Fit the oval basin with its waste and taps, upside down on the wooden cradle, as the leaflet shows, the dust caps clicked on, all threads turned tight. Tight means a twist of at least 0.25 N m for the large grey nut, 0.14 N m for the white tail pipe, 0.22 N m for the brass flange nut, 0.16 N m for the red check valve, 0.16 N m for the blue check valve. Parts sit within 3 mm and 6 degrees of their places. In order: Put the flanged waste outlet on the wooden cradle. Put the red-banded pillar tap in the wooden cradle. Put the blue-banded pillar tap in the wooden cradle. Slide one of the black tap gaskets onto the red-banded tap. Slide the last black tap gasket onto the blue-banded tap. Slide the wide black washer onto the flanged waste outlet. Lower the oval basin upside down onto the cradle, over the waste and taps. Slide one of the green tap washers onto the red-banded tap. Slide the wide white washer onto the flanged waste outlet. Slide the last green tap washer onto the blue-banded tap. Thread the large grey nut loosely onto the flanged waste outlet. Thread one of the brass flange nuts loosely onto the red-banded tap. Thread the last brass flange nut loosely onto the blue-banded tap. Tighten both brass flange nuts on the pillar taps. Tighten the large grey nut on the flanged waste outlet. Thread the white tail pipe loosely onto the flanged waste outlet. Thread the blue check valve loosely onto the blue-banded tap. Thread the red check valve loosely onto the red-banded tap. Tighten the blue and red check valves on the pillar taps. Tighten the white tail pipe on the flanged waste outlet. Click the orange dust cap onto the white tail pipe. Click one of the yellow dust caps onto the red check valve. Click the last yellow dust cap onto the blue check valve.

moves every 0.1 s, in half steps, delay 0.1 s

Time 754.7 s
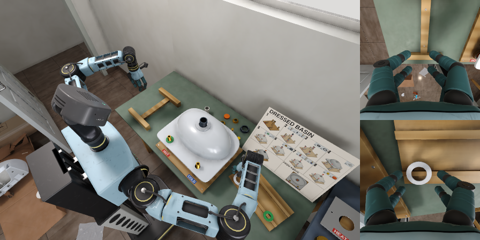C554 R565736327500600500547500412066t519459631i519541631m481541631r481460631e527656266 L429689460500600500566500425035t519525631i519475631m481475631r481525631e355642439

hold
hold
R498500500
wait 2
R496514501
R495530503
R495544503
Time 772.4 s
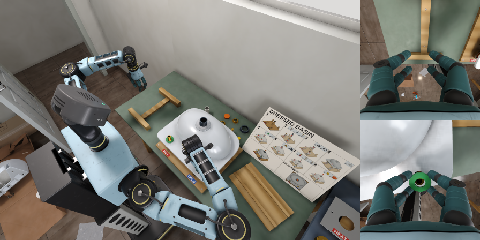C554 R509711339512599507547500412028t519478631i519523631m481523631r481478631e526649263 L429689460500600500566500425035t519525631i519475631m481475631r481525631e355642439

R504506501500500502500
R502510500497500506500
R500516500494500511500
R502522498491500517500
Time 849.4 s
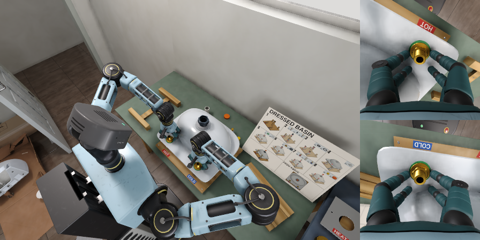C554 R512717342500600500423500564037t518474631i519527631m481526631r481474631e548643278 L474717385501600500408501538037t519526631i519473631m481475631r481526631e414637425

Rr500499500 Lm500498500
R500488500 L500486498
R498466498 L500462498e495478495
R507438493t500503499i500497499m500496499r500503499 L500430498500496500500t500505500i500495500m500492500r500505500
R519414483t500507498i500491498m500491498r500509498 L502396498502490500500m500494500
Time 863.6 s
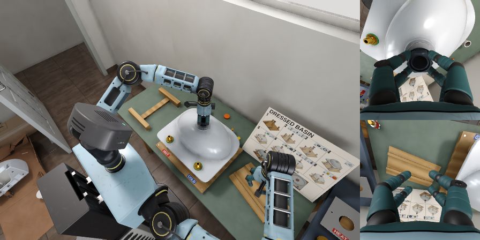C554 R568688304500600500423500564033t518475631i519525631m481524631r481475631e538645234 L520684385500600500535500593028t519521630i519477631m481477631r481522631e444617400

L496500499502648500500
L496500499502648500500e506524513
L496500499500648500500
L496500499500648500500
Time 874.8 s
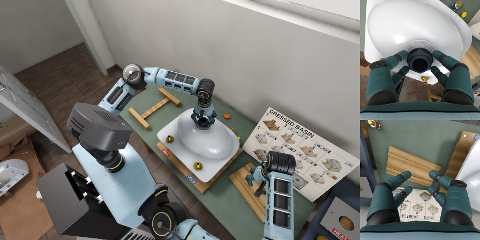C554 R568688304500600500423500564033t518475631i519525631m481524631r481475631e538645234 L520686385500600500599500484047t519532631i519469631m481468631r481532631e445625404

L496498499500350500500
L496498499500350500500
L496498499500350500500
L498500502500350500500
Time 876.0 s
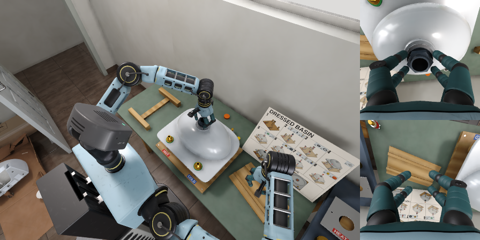C554 R568688304500600500423500564033t518475631i519525631m481524631r481475631e538645234 L520686385500600500440500580047t519532631i519469631m481469631r481532631e445613395

hold
hold
hold
L496500499500502498500t499488500i500512500m500512500r500488500
L494500499500504498500
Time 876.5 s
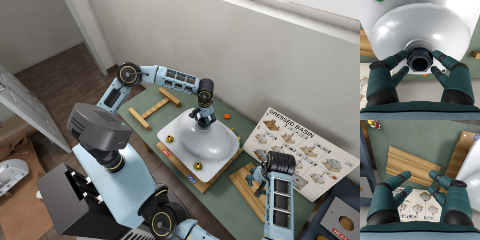C554 R568688304500600500423500564033t518475631i519525631m481524631r481475631e538645234 L520686385500600500438500579043t519529631i519471631m481470631r481530631e445613395

Lt500489500i500511500m500512500r500488500
L496500499500506500500t500493497i500512496m500511496r500489496
L496500497500510500500t500484493i500526489m500524490r500476490
L496500497500522500500t500481491i500532485m500530486r500471486
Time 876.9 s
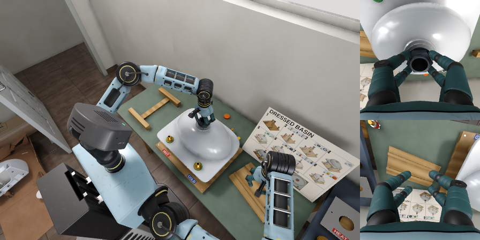C554 R568688304500600500423500564033t518475631i519525631m481524631r481475631e538645234 L520686385500600500441500581030t519523631i519476631m481477631r481523631e445613395

L496498499500558500500t500481492
L496498499500600500500i500530487r500471487
L496498499500630500500t499479492i500532485m500531485r500469485
L496500499500644500500t499477490i500535482m500534482r500465482
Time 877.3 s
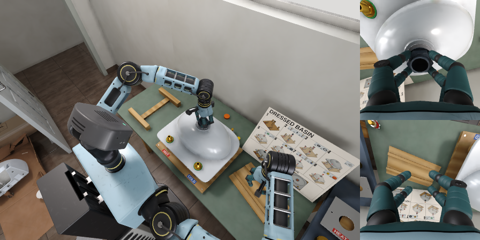C554 R568688304500600500423500564033t518475631i519525631m481524631r481475631e538645234 L520686385501600500484500599030t519523630i519477631m481478631r481522631e445615398

L496500499500648500500t499474489i500539479m500538479r500462479e503526519
L496500499502648500500t499473487i500541476m500539477r500460477
L496500499502648500500
L496500499502648500500
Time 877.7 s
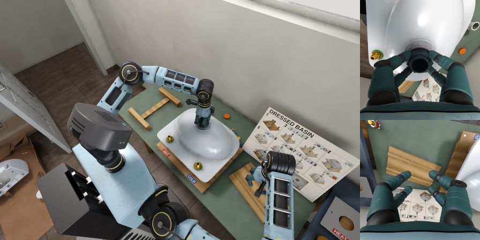C554 R568688304500600500423500564033t518475631i519525631m481524631r481475631e538645234 L520687385500600500564500577029t519523630i519477631m481478631r481522631e445620401

L496500499500648500500
L496498499500648500500
L496498499500648500500
L496500499500648498500e502520510
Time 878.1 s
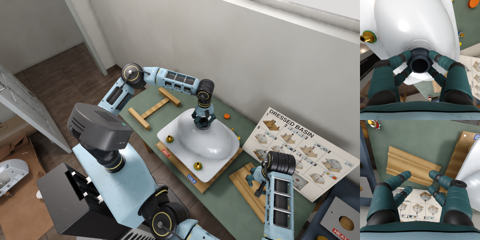C554 R568688304500600500423500564033t518475631i519525631m481524631r481475631e538645234 L520687385500600500600500502029t519522630i519477631m481478631r481522631e445624404

L496500501500648498500
L496498501500650498500
L496498499502650498500
L496500499500648498500
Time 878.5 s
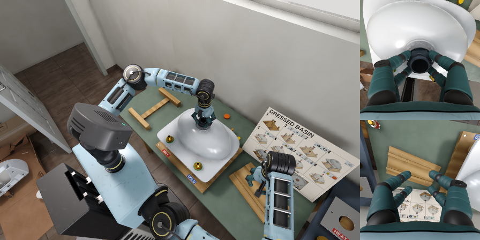C554 R568688304500600500423500564033t518475631i519525631m481524631r481475631e538645234 L519687385500600500567500426029t519522630i519477631m481478631r481522631e445628406

L496500499500648498500
L498498500500648500500
L498500500500648500500e504514503
L498500500500648500500
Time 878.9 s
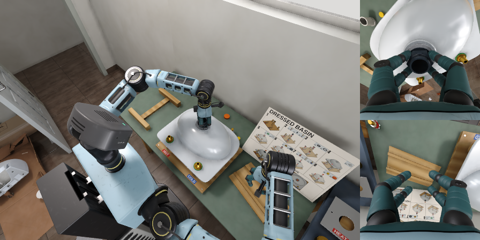C554 R568688304500600500423500564033t518475631i519525631m481524631r481475631e538645234 L519687385500600500488500401029t519522630i519477631m481477631r481522631e446631407

L498498500500648498500
L498498500500650500500
L498500500498650500500
L496498499498640500500
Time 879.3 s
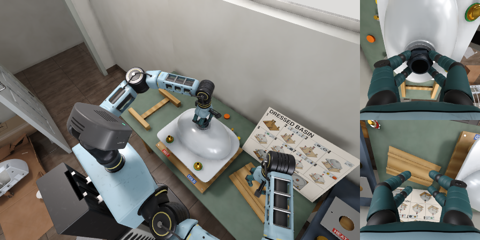C554 R568688304500600500423500564033t518475631i519525631m481524631r481475631e538645234 L519687385500600501417500445029t519522630i519477631m481478631r481522631e446634408

L496498499498600500500
L496498499500556500500
hold
Lt499479492i501534483m501533484r501467484
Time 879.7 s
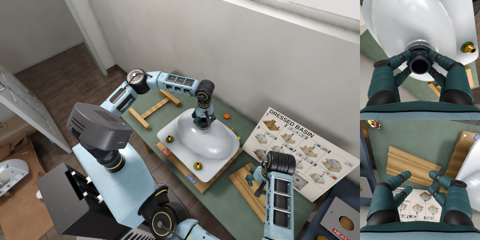C554 R568688304500600500423500564033t518475631i519525631m481524631r481475631e538645234 L519688385500600500401500486029t519522630i519477631m481478631r481522631e446635409

Lt499482494i501530486m501529487r501471487
Lt499479492i501534483m501533484r501467484
L496498499500498500500t500489497i500518494m500518494r500482494
L496498499500496500500t500500499i500501500m500499500r500499500
L496498499500494500500t500502500i500498500m500498500r500502500
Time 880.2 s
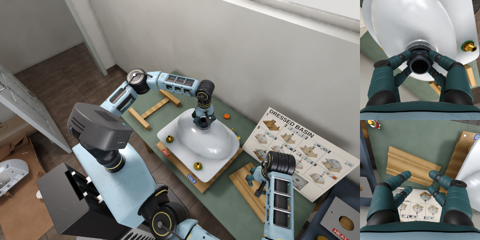C554 R568688304500600500423500564033t518475631i519525631m481524631r481475631e538645234 L519687385500600501401500486031t519523630i519476631m481477631r481523631e446635409

Lt500504500i500496500m500496500r500504500
L498498500498470500500t500507501i500493500m500493500r500508500
L498498500498426500500t500507501i500493500m500492500r500508500e499490496
L498500500500384498500i500496500m500495500r500505500
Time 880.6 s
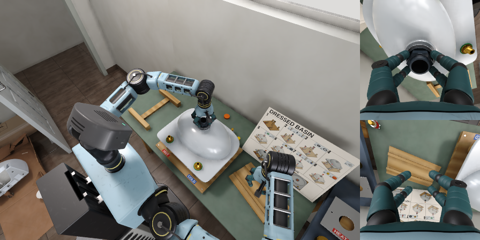C554 R568688304500600500423500564033t518475631i519525631m481524631r481475631e538645234 L520687385500600500405500470044t519530631i519470631m481470631r481530631e446635408

L496500499500360500500t499502500m500498500
L496498499500352500500
L496498499500350500500
L498498502500350498500e499482494
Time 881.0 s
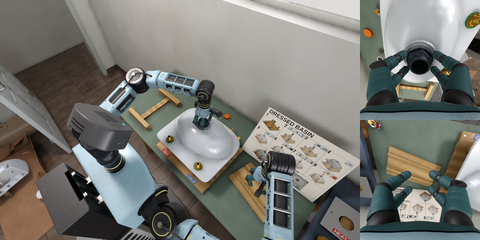C554 R568688304500600500423500564033t518475631i519525631m481524631r481475631e538645234 L520687385500600500457500409047t518532631i519469631m481468631r481531631e446632408

L496498501500350498500
L496498499500352498500
L496498499500352500500
L496500499500350500500e502480488
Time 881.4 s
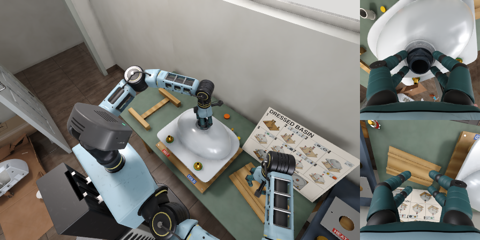C554 R568688304500600500423500564033t518475631i519525631m481524631r481475631e538645234 L519687385500600500541500409047t518532631i519469631m481468631r481531631e445629407

L498498500500350500500
L498498500500350500500
L496498499500350500500
L496498499500350498500
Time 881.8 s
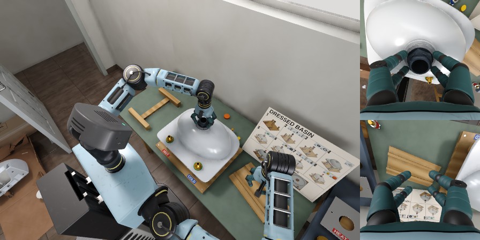C554 R568688304500600500423500564033t518475631i519525631m481524631r481475631e538645234 L520687385500600500596500473047t518532631i519469631m481468631r481532631e445626405

L496498501500350500500e500478486
L498498502500350500500
L498498502500350500500
L498500500500352500500
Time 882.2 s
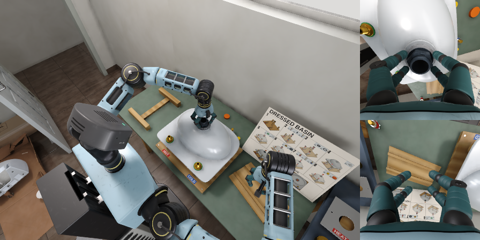C554 R568688304500600500423500564033t518475631i519525631m481524631r481475631e538645234 L519687385500600500583500556047t518532631i519469631m481468631r481531631e445622403

L496500499500352500500e501474478
L496500499500350500500
L496498499500350498500
L498498500500350498500
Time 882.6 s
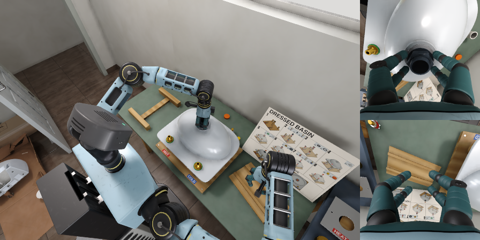C554 R568688304500600500423500564033t518475631i519525631m481524631r481475631e538645234 L520688385500600500511500599047t518532631i519469631m481468631r481531631e445617399

L496498501500350500500
L496498501498376500500
L498498502500422500500
hold
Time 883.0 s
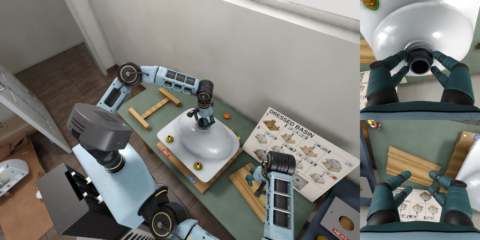C554 R568688304500600500423500564033t518475631i519525631m481524631r481475631e538645234 L519687385500600500442500582047t518532631i519469631m481468631r481531631e445614396

L496498499500490500500
L496498499
hold
Lt500494500i500506500m500506500r500494500
L498500502500502500500t500488500i500512500m500512500r500488500
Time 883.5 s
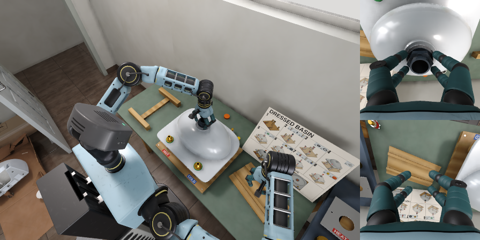C554 R568688304500600500423500564033t518475631i519525631m481524631r481475631e538645234 L519687385500600500439500579047t518532631i519469631m481468631r481531631e445614395

L498500502500504500500t500488500i500512500m500512500r500488500
L498500500500506500500t500489500i500511500m500512500r500489500
L498500500500508498500t500493497i500513496m500512496r500487496
L498500500500510498500t500483492i500528487m500527488r500472487
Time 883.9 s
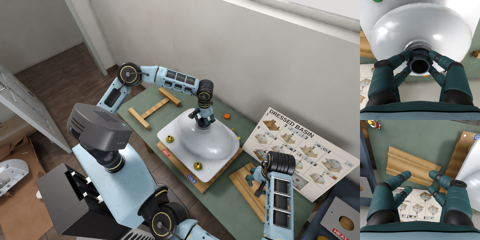C554 R568688304500600500423500564033t518475631i519525631m481524631r481475631e538645234 L519687385500600500440500580031t518523632i519476632m481476632r481524632e445614396

L498500500500520500500t500473486i500541475m500540476r500459476
L498500500500556500500i500541476r500459476
L496500499500598500500r500460476
L496500499500628500500e501522518
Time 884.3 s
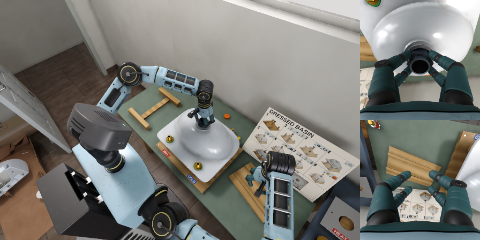C554 R568688304500600500423500564033t518475631i519525631m481524631r481475631e538645234 L520688385500600500457500590029t519523630i519477631m481478631r481523631e445615397

L496500499500640500500
L496500499500644500500
L496500499500644500500
L496500499502644500500
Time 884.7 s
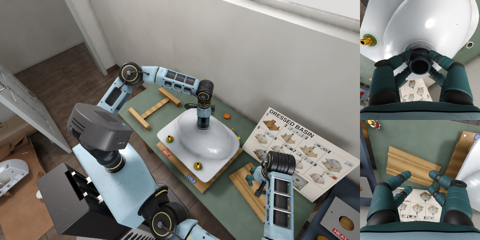C554 R568688304500600500423500564033t518475631i519525631m481524631r481475631e538645234 L520688385500600500535500594029t519522630i519477631m481478631r481523631e445620401

L498500500502644500500
L498500500500644500500
L498500500500644500500e502522512
L496500499500646498500
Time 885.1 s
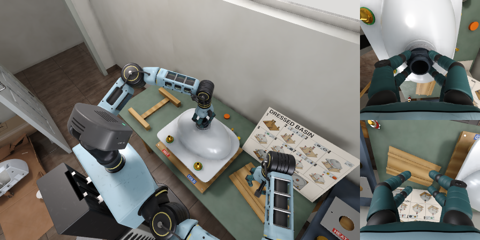C554 R568688304500600500423500564033t518475631i519525631m481524631r481475631e538645234 L520688385500600500593500537029t519522630i519477631m481477631r481523631e445624404

L496500499500646498500
L498500500500646498500
L498500500500644498500
L498500500500644498500
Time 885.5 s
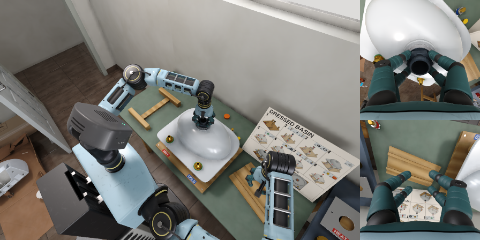C554 R568688304500600500423500564033t518475631i519525631m481524631r481475631e538645234 L520688385500600500590500455029t519522630i519477631m481478631r481523631e446628406

L498500500500644498500e503516505
L498500500500644498500
L498500500500644498500
L498500500500646500500
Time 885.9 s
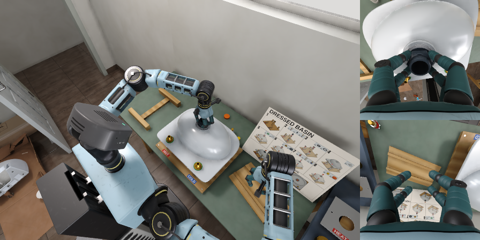C554 R568688304500600500423500564033t518475631i519525631m481524631r481475631e538645234 L520688385500600500527500404029t519522630i519477631m481477631r481523631e446630407

L498500500500646500500
L498500500500646500500
L498500500498644498500
L498500500498644500500e499512504
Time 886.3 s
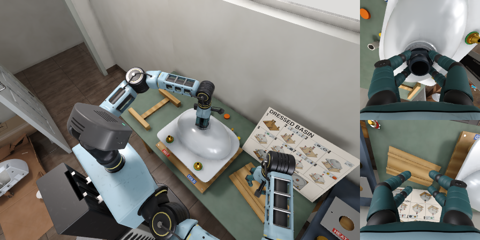C554 R568688304500600500423500564033t518475631i519525631m481524631r481475631e538645234 L520689385500600501446500416029t519522630i519477631m481477631r481523631e446634408

L498500500500640500500
L498500500500614500500
L498500500500582500500
L498498500498546500500
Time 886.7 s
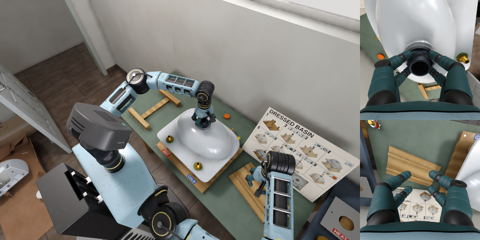C554 R568688304500600500423500564033t518475631i519525631m481524631r481475631e538645234 L520689385500600501403500474029t519522630i519477631m481478631r481523631e446635408

hold
Li501540476m501539476r501460476
hold
hold
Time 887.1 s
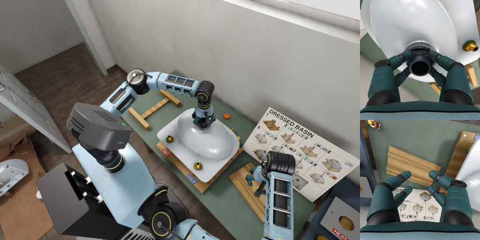C554 R568688304500600500423500564033t518475631i519525631m481524631r481475631e538645234 L520689385500600500401500489029t519522630i519477631m481478631r481523631e446636409

L496498499500532500500
L496498501500560500500t499474488i501540476m501539476r501460476
L496498501500558500500i501540476m501539476r501460476
Lt499477490i501537480m501536480r501463480
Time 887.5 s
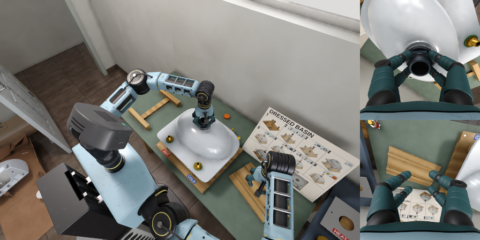C554 R568688304500600500423500564033t518475631i519525631m481524631r481475631e538645234 L520689385500600500400500508029t519522630i519477631m481478631r481523631e446636409

Lt499475489i501538478m501538478r501462478
Li501538478m501538478r501462478
Lt499474488i501540476m501539476r501460476
Li501540476m501540476r501460476
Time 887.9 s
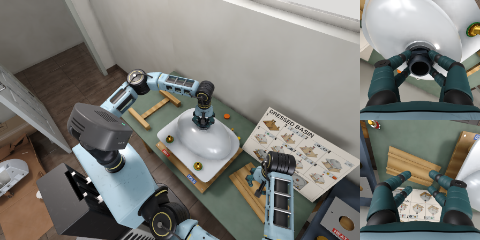C554 R568688304500600500423500564033t518475631i519525631m481524631r481475631e538645234 L520689385500600500402500518029t519522630i519477631m481478631r481523631e446636409

L498498502500504500500i501540476m501540476r501460476
L498498502500510500500i501540476m501540476r501460476
L498498502500512500500i502540476m502539476r502460476
Li502540476m502539476r502460476
Li502540476m502539476r502460476
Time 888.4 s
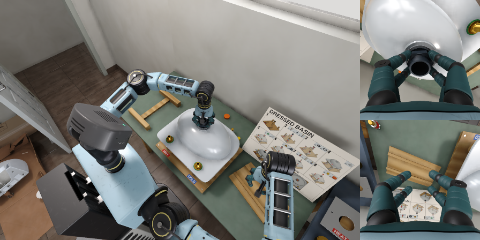C554 R568688304500600500423500564033t518475631i519525631m481524631r481475631e538645234 L520689385500600500403500523029t519522630i519477631m481478631r481523631e446637409

Li502540476m502539476r502460476
Li502540476m502539476r502460476
Li502540476m502539476r502460476
Lt499480492i501532484m501532484r501468484
L496498501500498500500t500493498i501512496m501512496r501488496
L496498501500496500500t500501500i500499500m500499500r500501500
Lt500503500i500497500m500497500r500503500
L498498500500486500500t500505500i500495500m500495500r500505500
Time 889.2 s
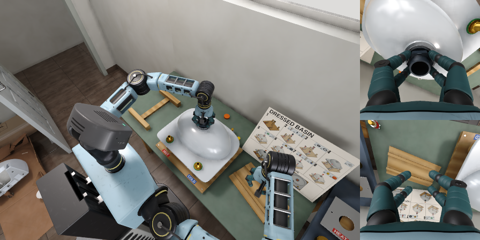C554 R568688304500600500423500564033t518475631i519525631m481524631r481475631e538645234 L520689385500600500403500522032t519524630i519475631m481476631r481524631e446637409

L498498500500448500500t500508500i500492500m500492500r500508500
L496498499500406500500
L496498499500374500500t499504501i500496500m500496500r500504500e499486496
L496500499500360500500t499501501i500499500r500501500
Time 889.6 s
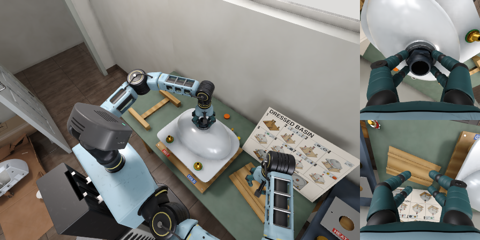C554 R568688304500600500423500564033t518475631i519525631m481524631r481475631e538645234 L520689385500600500401500489047t519531630i519468631m481469631r481531631e446636409

L496500499500356498500
L496500501500354498500
L498498502500354498500
L498498500498354500500e499482492
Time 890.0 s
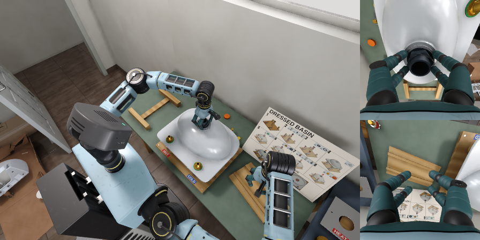C554 R568688304500600500423500564033t518475631i519525631m481524631r481475631e538645234 L520689385500600500441501419048t518532631i519468631m481468631r481532631e446633408

L496498499498354500500
L496498499500362500500
L496498499500400500500
hold
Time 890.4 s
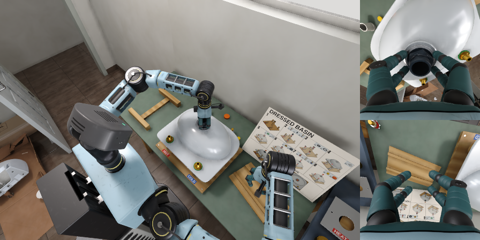C554 R568688304500600500423500564033t518475631i519525631m481524631r481475631e538645234 L520689385500600500519500402048t518532631i519468631m481468631r481532631e446630407

hold
hold
hold
hold
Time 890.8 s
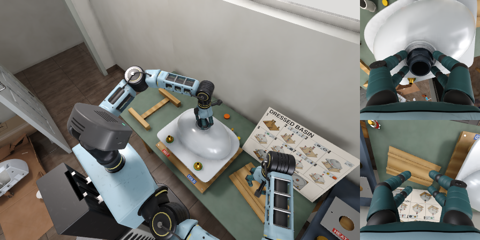C554 R568688304500600500423500564033t518475631i519525631m481524631r481475631e538645234 L520689385500600500533500406048t518532631i519468631m481468631r481532631e446630407

Lt500488500i500512500m500512500r500488500
L496500501500504498500
Lt500487500i500512500m500512500r500488500
L498500502500506500500t500495498i500507498m500507498r500493498
L498500502500510500500t500484493i500524490m500523490r500476490
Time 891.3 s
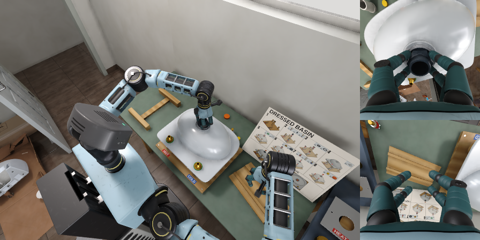C554 R568688304500600500423500564033t518475631i519525631m481524631r481475631e538645234 L520689385501600500532500405031t518523632i519476632m481476632r481524632e445630407

L498502502500516500500t500474487i500538479m500538479r500462479
L498500502500528500500r500462479
L498500502500538500500t500474488i500538479m500538479r500461478
L498498502500532500500t499473487i500539477m500540477r500460476
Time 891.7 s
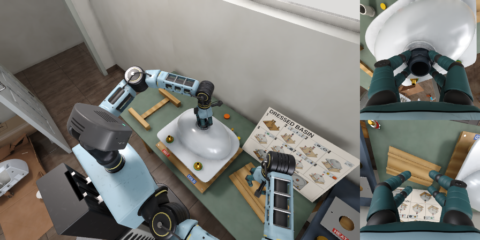C554 R568688304500600500423500564033t518475631i519525631m481524631r481475631e538645234 L520689385500600500521500402029t519522631i519477631m481477631r481523631e446631407

hold
hold
hold
hold
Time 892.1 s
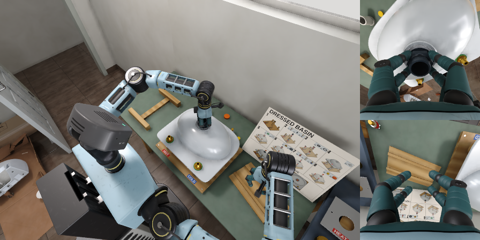C554 R568688304500600500423500564033t518475631i519525631m481524631r481475631e538645234 L520689385500600500510500401029t519522630i519477631m481477631r481523631e446631407

L498498502500534498500
L498498502500562498500
L498498502500558500500
L498498502500534500500
